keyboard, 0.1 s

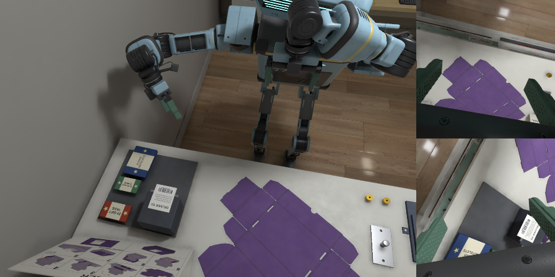R -187 774 633, 36 85 -38, 46 -52 -72, 110. L 188 604 578, 0 100 0, 97 0 -24, 110. Base. Camera 1812, -6 83 55, 100 7 0

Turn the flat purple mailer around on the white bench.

R> d14 f5 s20
